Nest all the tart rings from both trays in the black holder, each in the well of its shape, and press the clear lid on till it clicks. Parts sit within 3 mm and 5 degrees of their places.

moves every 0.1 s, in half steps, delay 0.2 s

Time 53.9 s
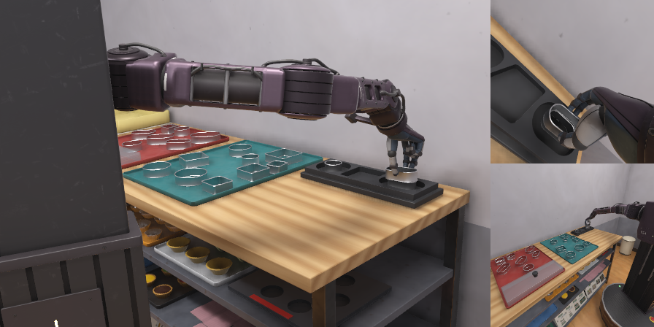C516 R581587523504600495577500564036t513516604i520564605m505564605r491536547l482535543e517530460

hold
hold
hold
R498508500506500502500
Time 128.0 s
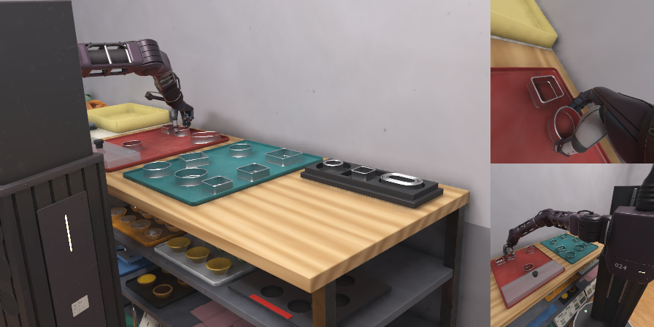C516 R437596703501600499540500592056t513504604i520572605m506573606r492533555l482533550e426525619

R496486498t501513500m499493499r500500497
R496466498t500513499i499494500m499492499l500500498
R498440496t500512499r500500498l501500498
R502418492500502500500m500492499r500500498
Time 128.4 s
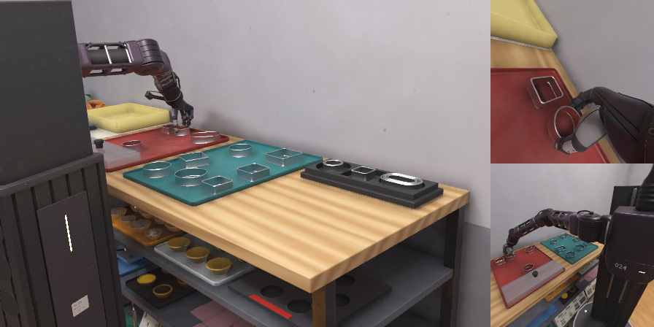C516 R437593703500600500540500592053t513507605i520572605m505572605r492533553l482533548e427524618

R515420479500510500500r500500498l500500498
R532442456500520500500
R549472437500530500500i500495500r500500498l500500498e531484446
R560490425500536500500
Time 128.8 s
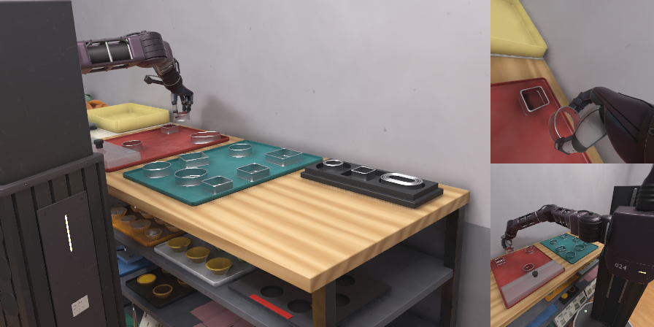C516 R440579699500600500545500589053t513507605i520572605m505572605r492533550l482533546e431518612

R562498425500538500500
R560500425500536500500t500512499r500501499l500501499
R554498433500532500500
R545498442500528500500
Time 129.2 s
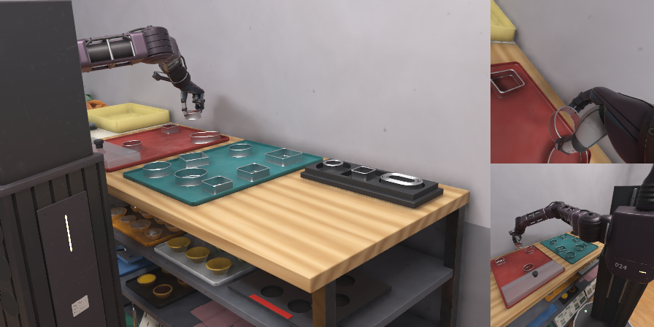C516 R454578683500600500567500574053t513507605i520572605m505572605r492534549l482534544e436515601

R530498460498520500500r499501499l500501499
R513500479498510500500
hold
hold
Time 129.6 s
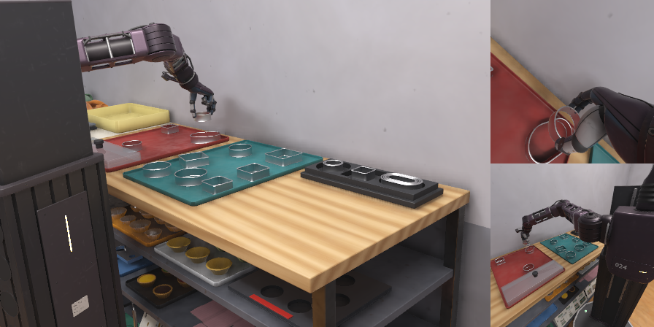C516 R459578676500600500576500566053t512507604i520572605m505572605r492535548l482535543e438514595

R498498500r500501499
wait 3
B500500494
B500500484
B500500471
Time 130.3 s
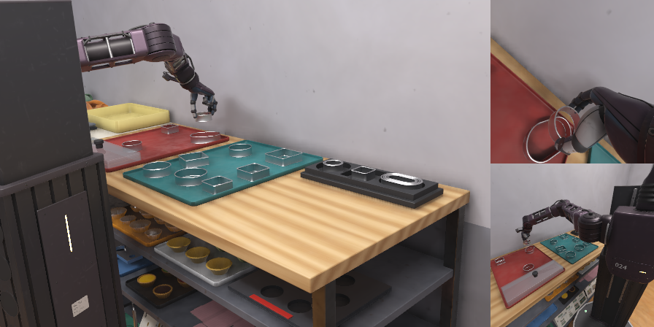C516 R460578676500600499576500565053t512507604i520572605m505572605r491536547l482535543e438514595

B500500460
B500499449
B500499440
B500499432
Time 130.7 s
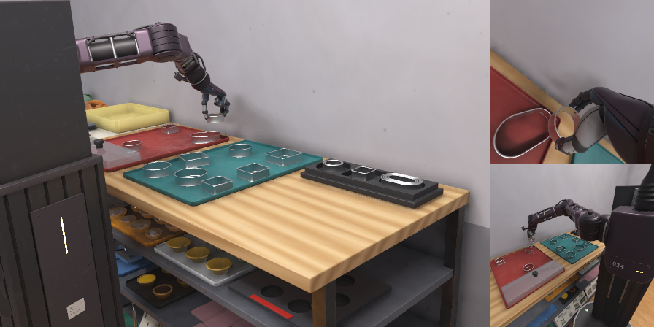C516 R475578664500600499582500557053t512507604i520572605m505572605r491536547l482535543e445514586

B500499425
Rt499512499m501493499r500501500 B500499421
B500499417
B500500416
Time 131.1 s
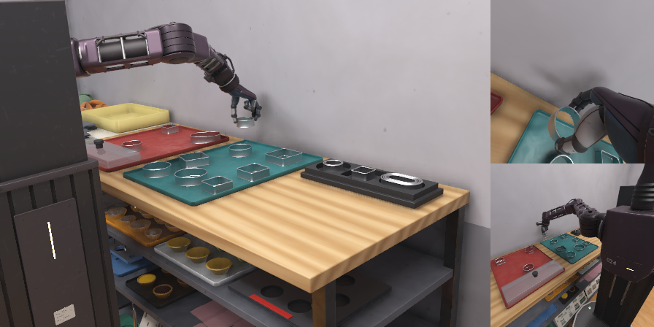C516 R504578634500600499593500536053t512507604i520572605m505572605r492536547l482535543e456514568

B501499417
B501499419
B500499425
B500500431
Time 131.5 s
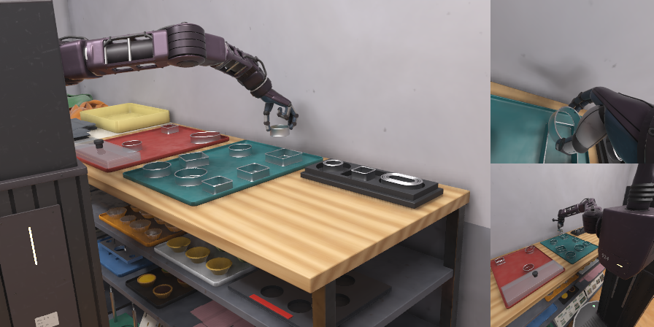C516 R525578598500600500599500513053t511507604i520571605m506572605r492536547l482535543e463514544

B500499438
Rt502512499 B500499447
B500499457
B500500469
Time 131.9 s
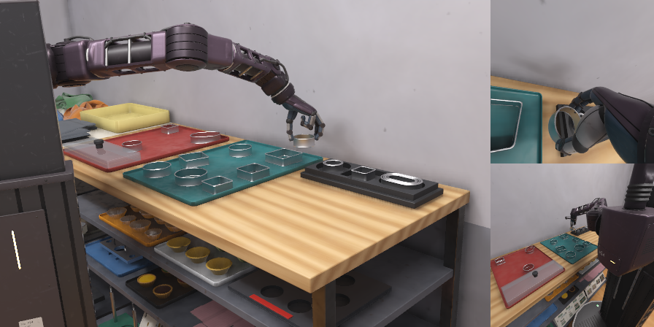C516 R534578571500600500600500498053t511507604i520571605m506572605r492536547l482535543e464514526

B500500482
hold
hold
hold
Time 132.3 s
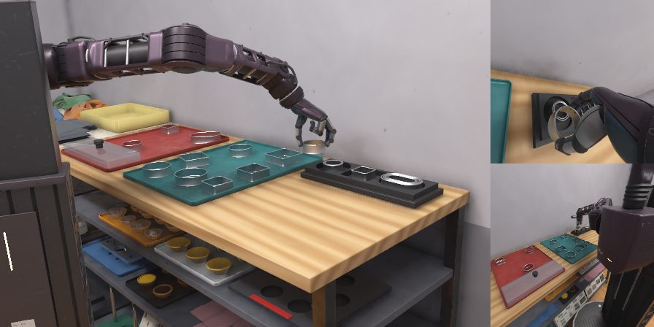C516 R536578561500600500600500492053t512507604i520571605m506572605r492536547l482535543e464514519

hold
hold
R522500503
R546500504
R562502507
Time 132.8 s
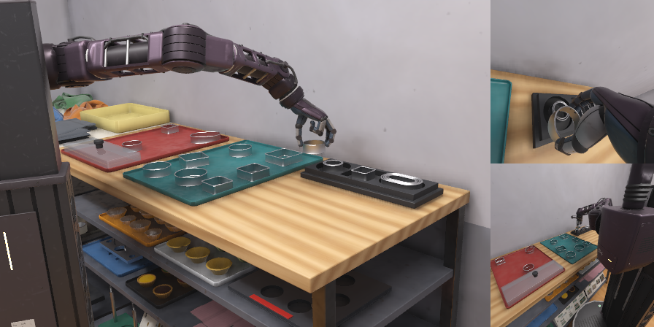C516 R538578561500600500600500492053t512507604i520571605m506572605r492536547l482535543e464514520

R558502507
R536502506
hold
R498500500
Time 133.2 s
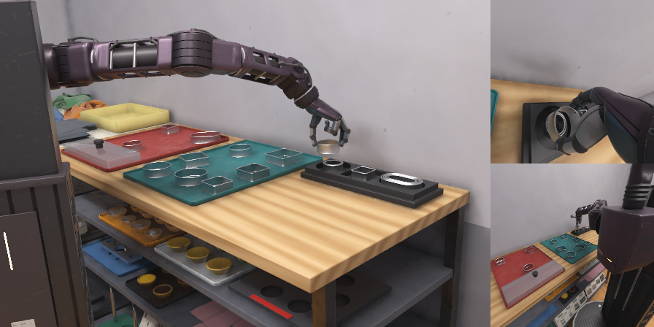C516 R548579562499600500600501492053t512507604i520571605m506572605r492536547l482535543e468518529

hold
hold
hold
R498512504492500500500
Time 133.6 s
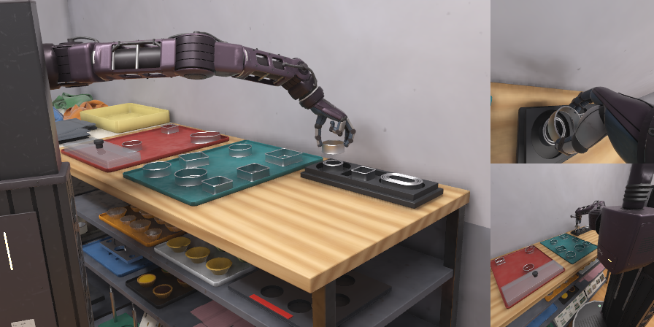C516 R549579562500600500600500492053t512507604i520571605m506572605r492536547l482535543e468519529

R496526504486500499500
R498530504
R498526502
R496518500
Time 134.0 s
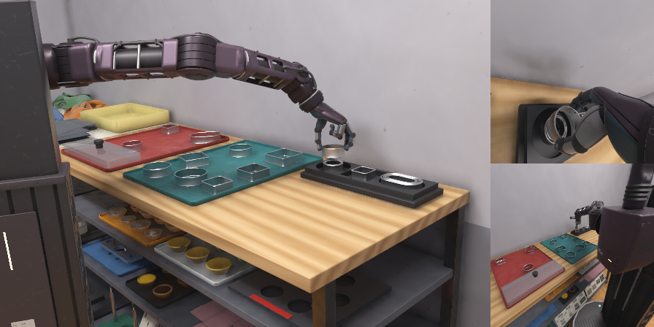C516 R549583562500600494600500492053t512507604i520571605m506572605r492536547l482535543e469520532

R496512502
R496506500
R496504498
R496504498
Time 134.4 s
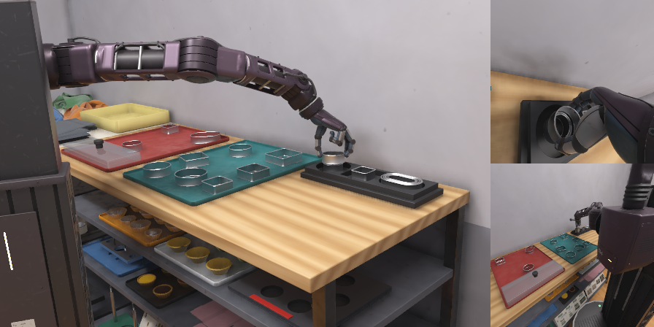C516 R549587562500600494600500492053t512507604i520571605m506572605r492536547l482535543e470521533

R498508500
R498506504
R498504504
hold
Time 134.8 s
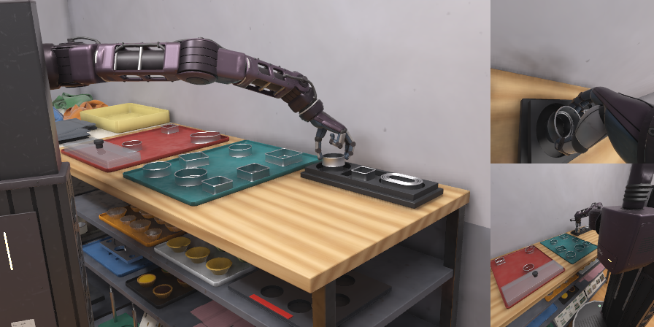C516 R549588561500600494600500492053t512507604i520571605m506572605r492536547l482535543e470522533

R496498500
hold
hold
hold
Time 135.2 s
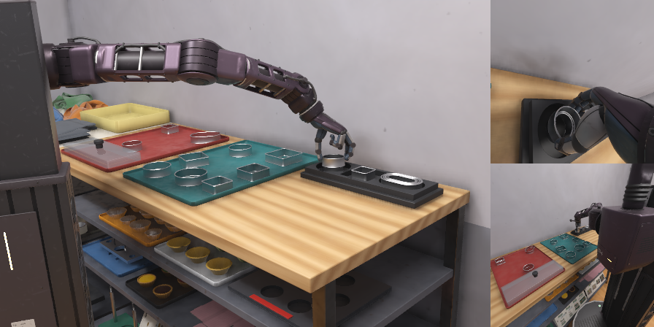C516 R549588561500600494600500492053t512507604i520571605m506572605r492536547l482535543e470522533

R496508500508500498500
R496516496516500497500
R496520496514500497500
R496516498
hold
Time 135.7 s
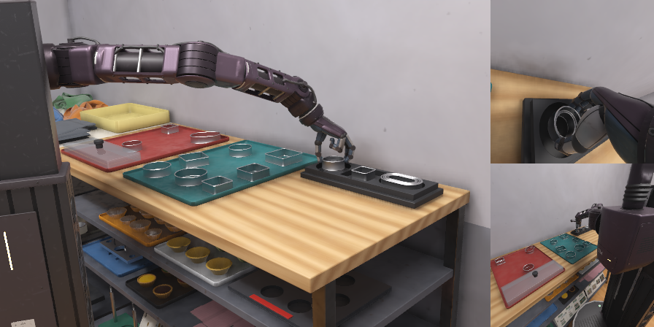C516 R549591561501600501600499492053t512507604i520571605m506572605r492536547l482535543e469524530

R498502502
R498498502
hold
Rt502513500
Rt501506500i499498500m500496500
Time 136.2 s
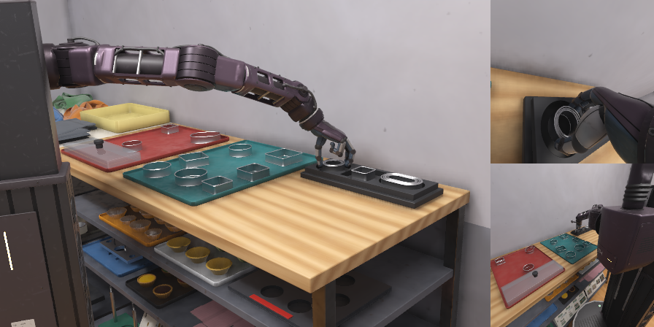C516 R549592561501600501600499492053t512507604i520571605m506572605r492536547l482535543e469525531

R496500502t499500500i500499500m500499500
Rt499498500i500502500m500502500
Rt499496500i500504500m500504500
R496484502t500490500i500511500m500511500r500500501l500500501
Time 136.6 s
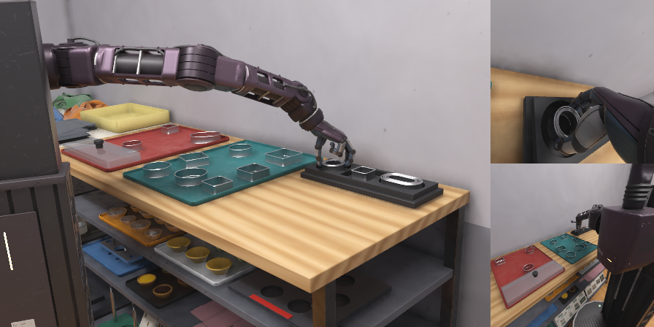C516 R549592561501600501600499492055t513505604i520572605m506573605r492536547l482535543e469525531

R494460504500498500500t500490500r500500503l500499503
R479442519500490500500t500494500r500499504
R454442542500478500500r500498506l500498504
R432456564500468500500l500500503
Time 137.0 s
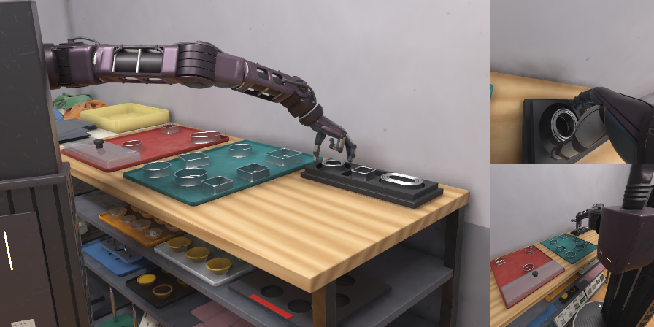C516 R548586562501600501600499494076t512495604i520583606m506583606r492536550l482534545e468521528

R420476576500462500500m499500500r500500502
R411492583500458500500r500500502l501500501
R407498585500458502500l500500501
R405500585500458502500
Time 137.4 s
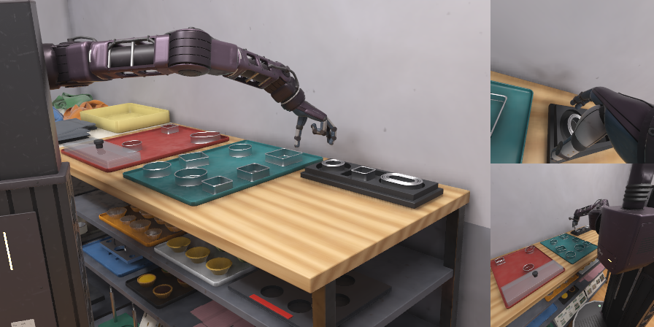C516 R534581575502600501598498518075t512495605i520583606m505583605r492535554l482534548e466515523

R405500583500458502500r500499501l500500501
R404500581500456502500e502502504
R404500579500456502500l501499501
R400500579500458502500
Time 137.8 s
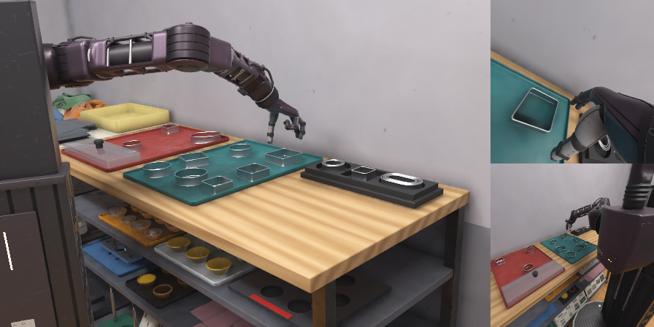C516 R516581591501600501590499544075t512495605i520583606m505583605r492534555l482534549e466514523

R400500577500458500500
R400500575502458500500
R398500573502458500500
R398500569500460502500e514508537
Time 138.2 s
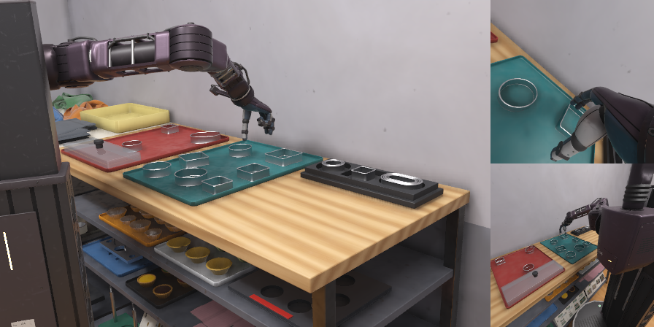C516 R495581608500600501571499570075t512495605i520583606m505583605r492533556l482533550e467514527

R398500569498460502500e516510543
R396498569500460502500e515508551
R394500566500460500500e515508553
R393500562500460500500e513510557
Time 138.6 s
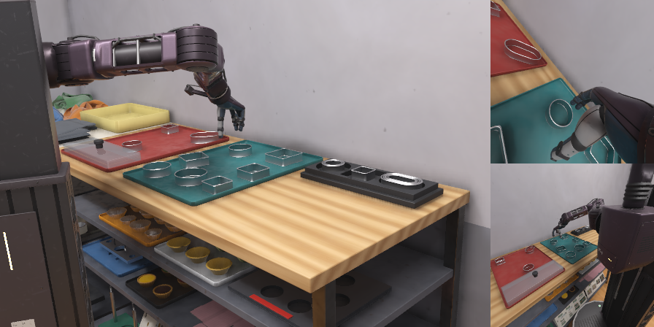C516 R475581621499600501550500587075t512495605i520583606m505583605r492533556l482533550e470515534

R393500562500460500500e513510563
R393500560500460500500e508514573
R391498560500462500500e508514577
R391500558500462500500e504516578
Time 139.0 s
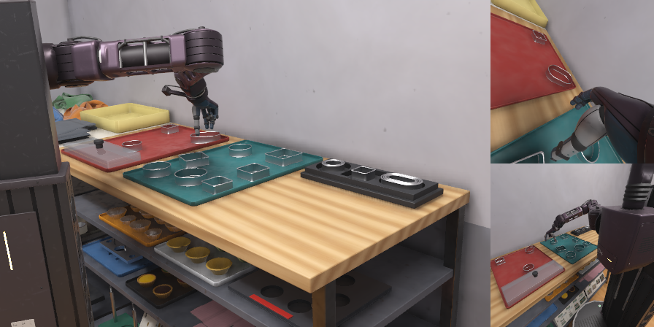C516 R455581632500600500525500597075t512495605i520583606m505583605r492533556l482533550e472517547

R391498556500462500500
R389500554500462500500
R387498554500462502500
R387498552500462502500
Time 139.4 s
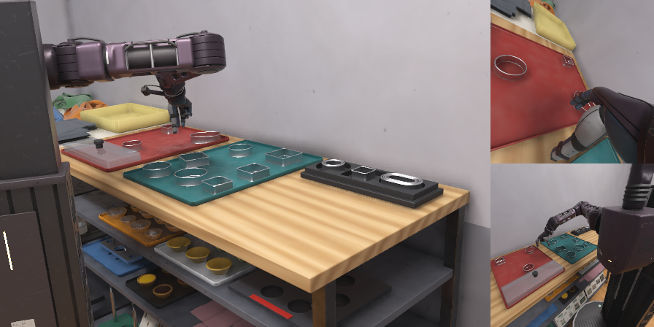C516 R436581642500600500503500600075t512495605i520583606m505583605r492533556l482533550e472520564

R387500550500462500500
R389502548500464500500
R389506546500464500500
R408516539500470500500
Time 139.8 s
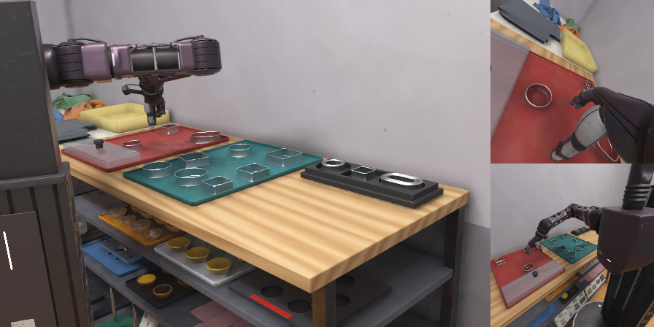C516 R415581652500600499478500598075t512495605i520583606m505583605r492533556l482533550e467524582

R434530527502480500500
R465532514502488500500e482506531
R486522503
hold
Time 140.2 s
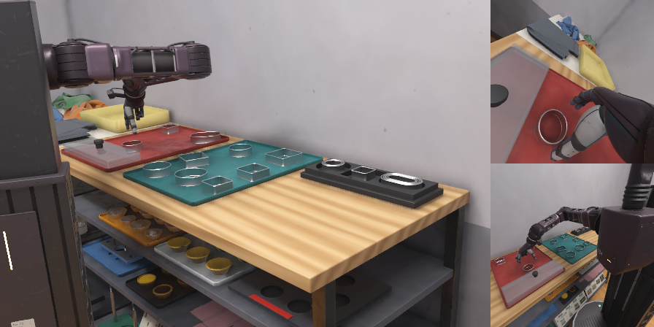C516 R401586658500600499463500593075t512495605i520583606m505583605r492533556l482533550e461528594

hold
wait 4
R500498496
hold
R500500498
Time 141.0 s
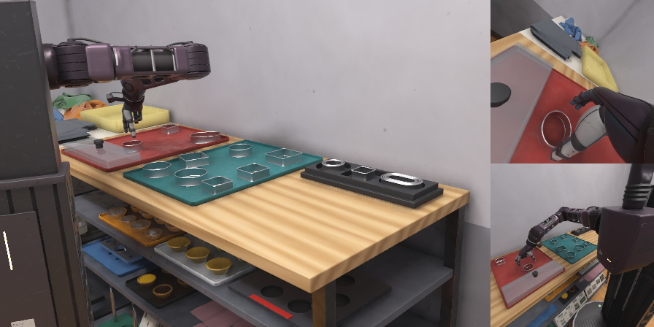C516 R401587658500600500463500593075t512495605i520583606m505583605r492533556l482533550e461527595

hold
hold
R498520498
R496538498
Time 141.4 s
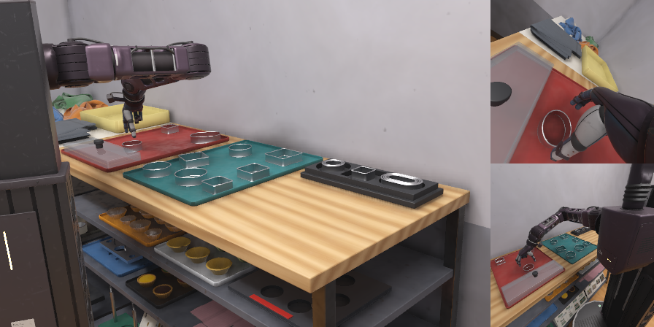C516 R401587658500600500463500593075t512495605i520583606m505583605r492533556l482533550e461527595

R496546500
R496536500
R498522498
hold
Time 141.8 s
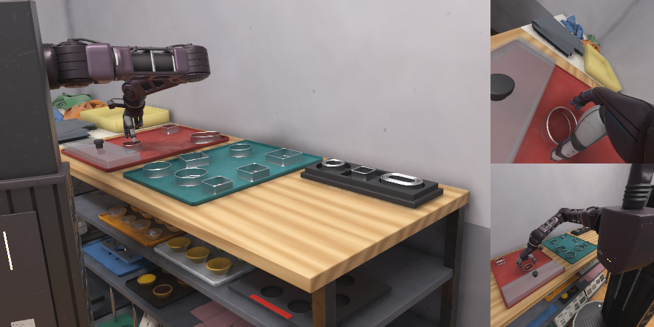C516 R401594658500600500463500593075t512495605i520583606m505583605r492533556l482533550e460530596

hold
hold
R500498500t500510500i500490500m500490500
Rt500505501i500498500m500498500r500500499
Rt500503500i500497500m500497500r500501500
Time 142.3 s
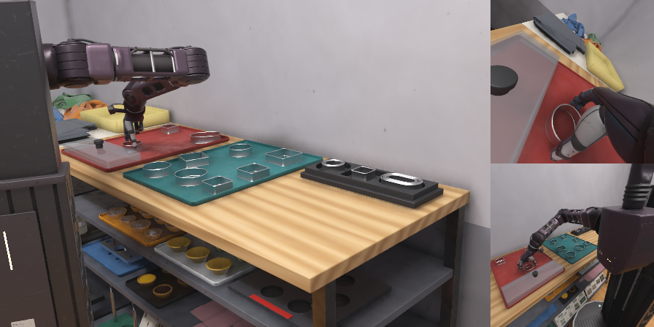C516 R401595657500600500463500593075t512496605i520583606m505583605r492533556l482533550e460530596

Rt500502500i500497500m500495500
Rt500501500i500497500m500496500
Rt500502500i500497500m500495500
Rt500499500i500501500m500500499
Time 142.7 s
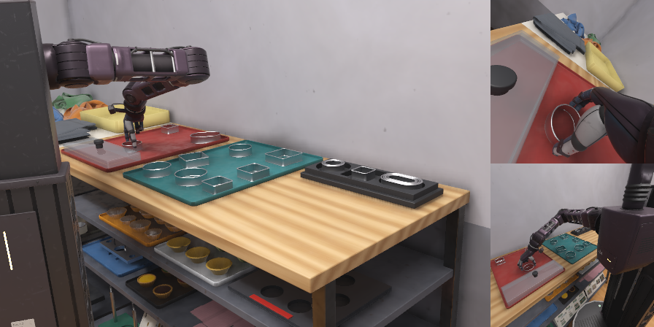C516 R401595658500600500463500593062t512501605i520576606m505576606r492534556l482533550e460530596

Rt500505500i500499500m500498499r500500499l500500499
Rt501510500i499497500m500496499r500500497l500500498
Rt501512500i499495500m500494500
R498486498l501500498
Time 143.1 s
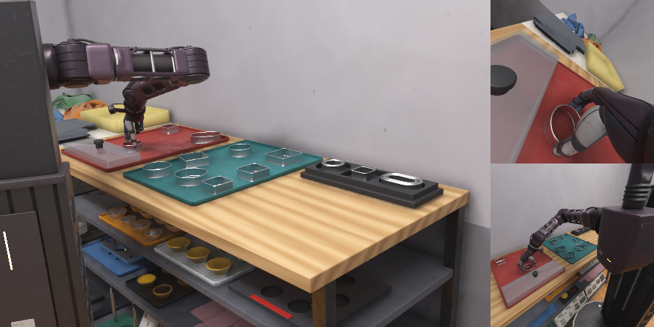C516 R401595658500600500463500593061t513502605i520576606m505576605r492534555l482533549e460530596

R498460498t500511500i500493500m500492500r500500498l501501498
R512432495500506500500r500500498
R535414490500512500500r500500498l500500498
R565424479500520500500
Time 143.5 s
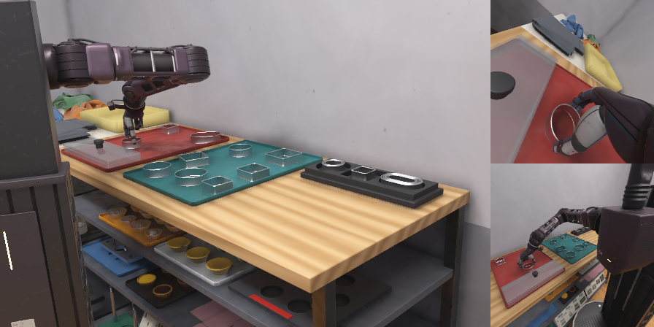C516 R403587657500600500465500594060t513502605i520575605m505574605r492534552l483534547e461528594

R594450471500526500500t499512500m500494499r500500498l500500498
R612478466500532500500
R618492466500534500500
R618498466500534498500t500512500i499495500r500501498l500501499
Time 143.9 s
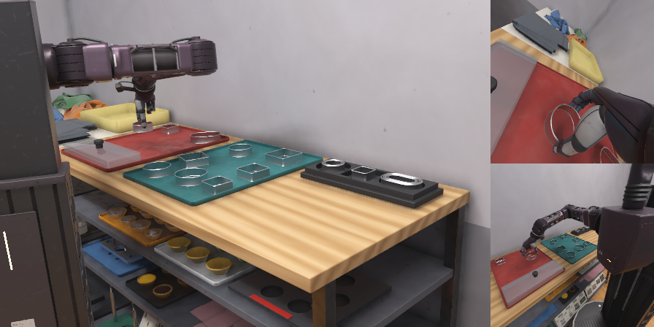C516 R421578652499600500482500598060t512502605i520575605m505574605r492534550l482533545e468523580

R618500464500536498500
R618500460500536500500e514490419
R616500458498536500500e508492422
R615500456498536500500t501512500r499501499l500501499e504492430
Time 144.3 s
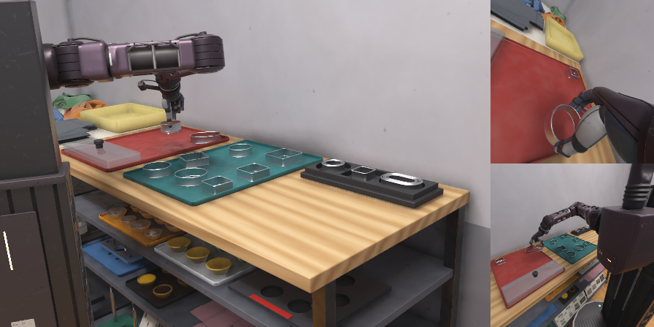C516 R444578645499600500506500600060t512502605i520575605m505574605r492535548l482534544e472520564

R615500454500538498500e502492430
R613498450500538498500
R611498448500538498500
R609500444498540500500
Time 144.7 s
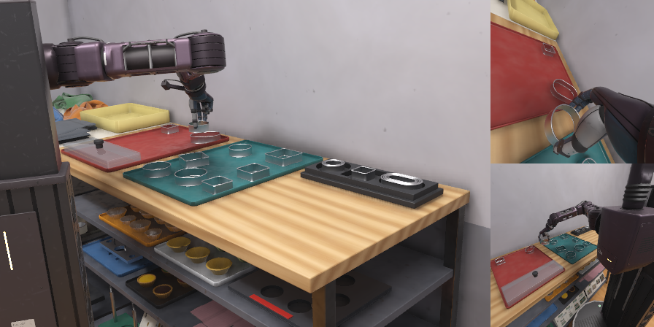C516 R467578636500600500531500595060t512503605i520575605m505574605r491536547l482535543e472519550

R607500442500540500500
R605500438500542500500
R604498433500542498500
R602498429498542498500e492500464
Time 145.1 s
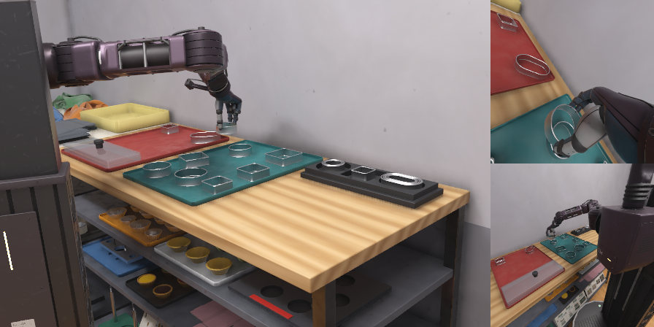C516 R485578626499600500552500585060t512503605i520575605m505574605r491536547l482535543e471516540

R598498427500542498500e492500468
R594500425500542500500e492502470
R594500421500544500500e491498474
R588498421500542500500e493502478
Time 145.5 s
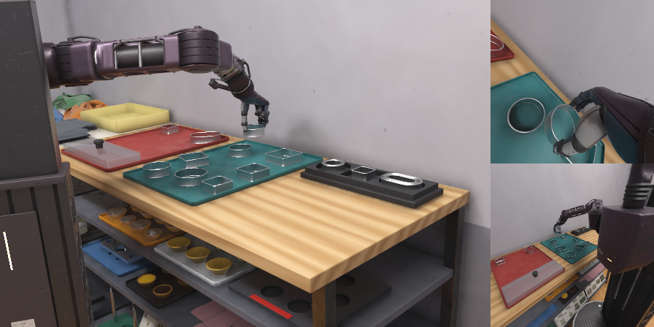C516 R505578611500600500574500567060t512503605i520575605m505574605r491536547l482535543e469516532

R587498416498544498500e495500484
R585498414498544498500e497504488
R579500412498544498500
R577500410500542498500
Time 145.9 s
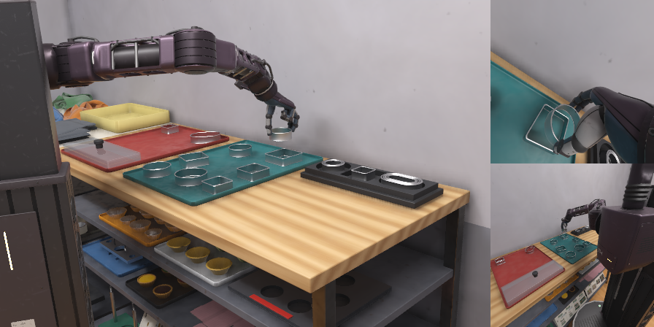C516 R523578595499600500590500543060t512503605i520575605m505574605r491536547l482535543e468516528

R573498408500542498500
R569498406500544500500
R565498403498544500500t499512500i500495500
R557500413498540500500
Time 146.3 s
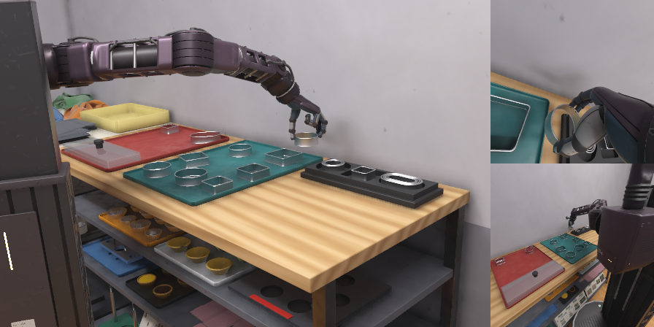C516 R540578574499600501599501511060t512503605i520575605m505574605r491536547l482535543e467517527

R548502426498532498500
R533502450500522498500
R515502475498512498500
R502502496
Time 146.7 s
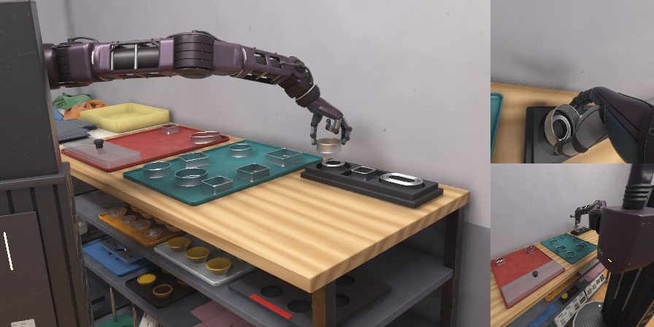C516 R549579561500600501600500492060t511503605i520575605m505575605r491536547l482535543e468519528

hold
hold
hold
hold
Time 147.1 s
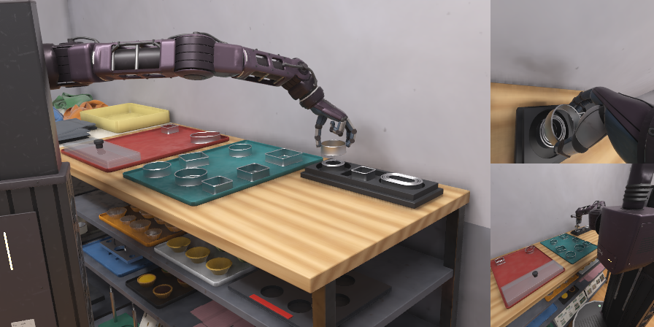C516 R549579561500600500600500491060t511503605i520575605m505575605r491536547l482535543e468519529

Rt501512500
hold
R496498504
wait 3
R498510504492500502500
R498522506484500501500
